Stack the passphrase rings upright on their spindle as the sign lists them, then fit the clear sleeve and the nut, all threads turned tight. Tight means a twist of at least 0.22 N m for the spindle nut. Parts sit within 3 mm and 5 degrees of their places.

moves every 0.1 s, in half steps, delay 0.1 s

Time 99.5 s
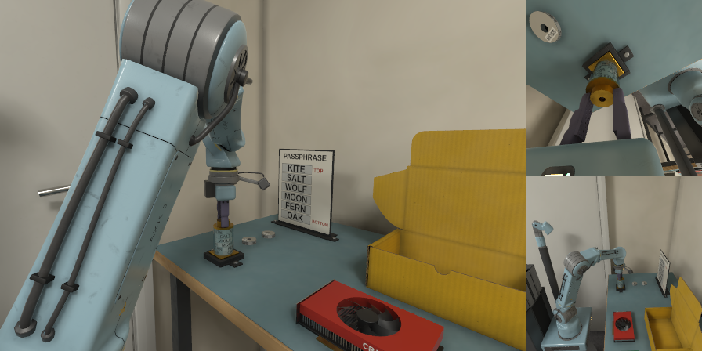C508 R481552394500600500533500405030e483483315

R490500500502584500500
R486500503500602500500
R487500505500604500500
R489500506502604500500
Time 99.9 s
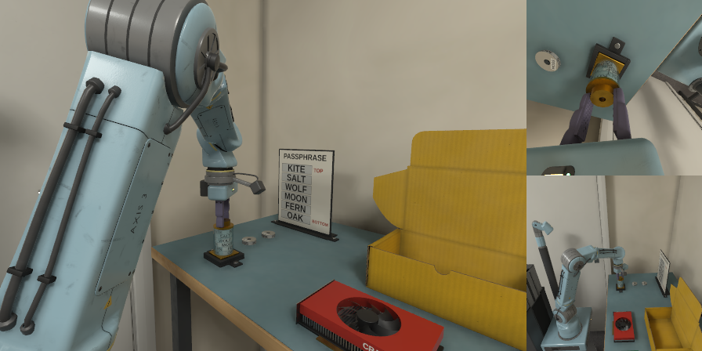C508 R479552395500600500464500407030e474480316

R489500508502604500500
R491500508500604500500
R494498509500600500500
R494498511500600502500
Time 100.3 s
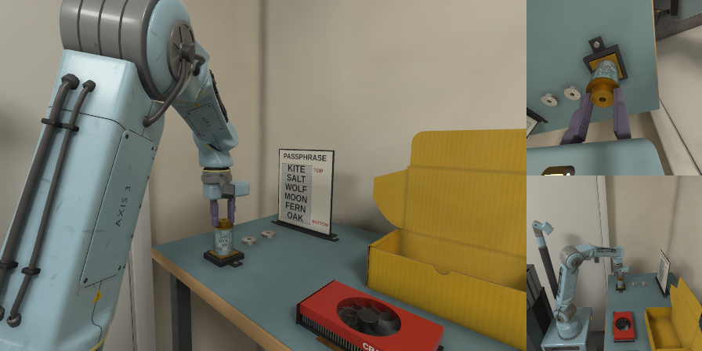C508 R477552396500600500413500451029e470479317

R496498511500598502500
R498498511500596500500
R500498512500598502500
R504498511500602502500e504502509
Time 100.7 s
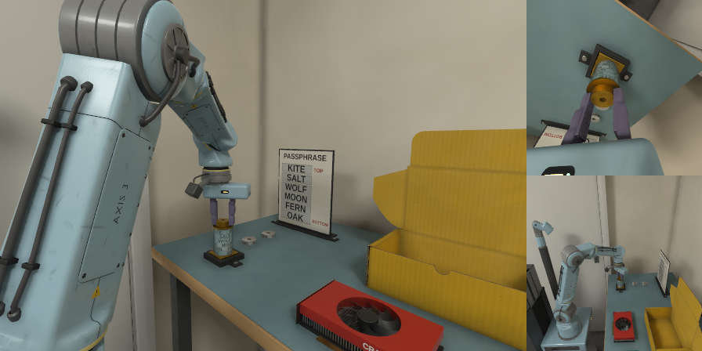C508 R477552399500600500402500522029e468479320

R506498511500604502500
R508498509500602502500
R509498506500600502500
R511498506500602502500
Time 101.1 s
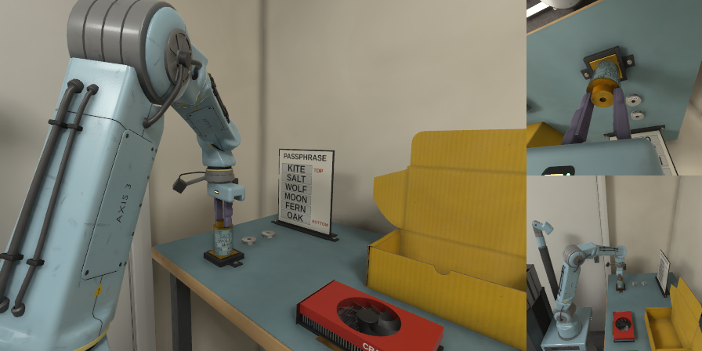C508 R479553401500600499447501585029e468480323

R511498504502602502500
R513498501502604502500
R512496500502606502500
R511498496502604502500
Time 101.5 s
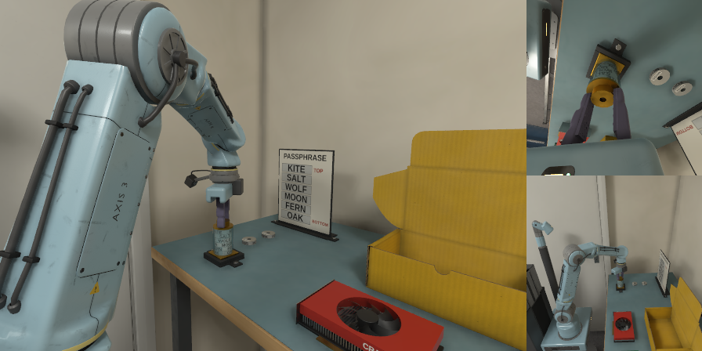C508 R481553402500600499522501598029e466480324

R511496494502606502500
R509496492502602502500
R507496493502580502500
R503496495502556502500
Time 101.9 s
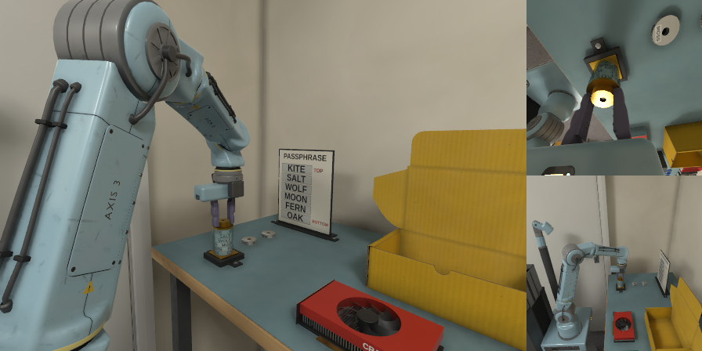C508 R483553400500600499583500556029e464479324

R502496498500542502500
R500496498500538500500
R500496498500526502500
hold
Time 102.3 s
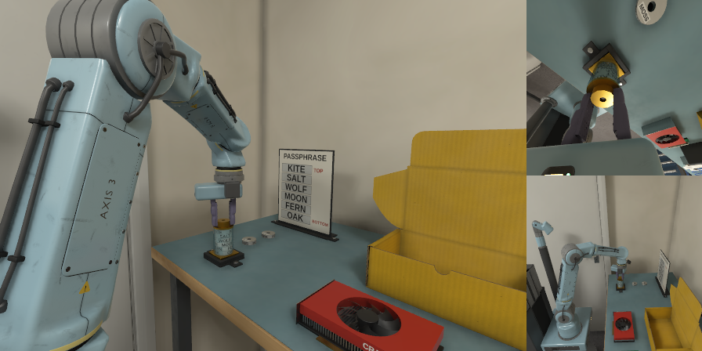C508 R484553399501600499596500529029e463479323

hold
R498496500502502500515
hold
hold
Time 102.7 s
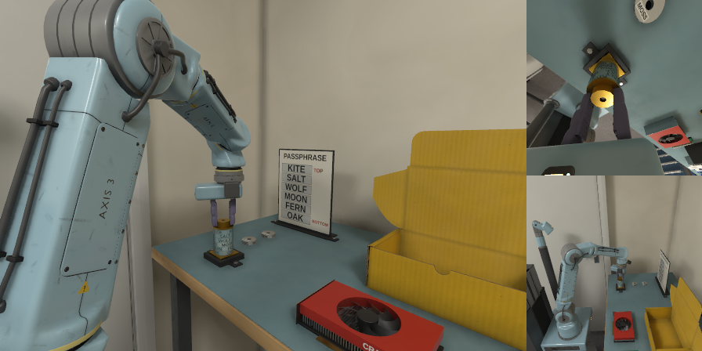C508 R484552399501600500596499527031e462479323

R500500500
R500498500
R500482500500498502500
R500462500502496502507
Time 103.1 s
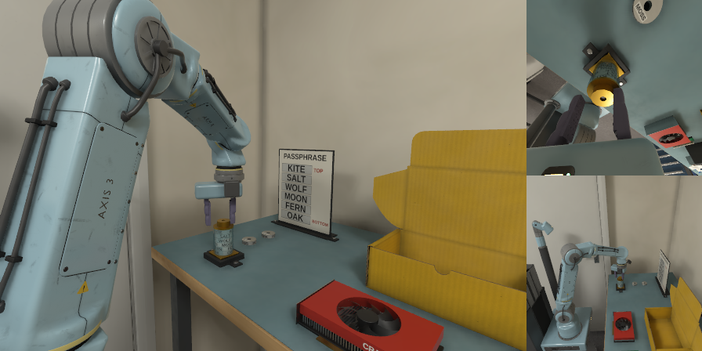C508 R484552399500600500596500527044e462479322

R497442495507488505500
R491430486513478505505
R481428469515474505500
R474430454515474505500
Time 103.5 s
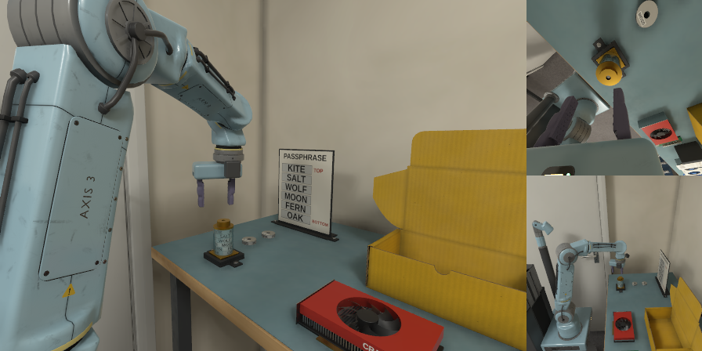C508 R483538397497600508593500538055e459477317

R479446455511480506500
R485462466509486504500
R493482485
R497494495500498502503
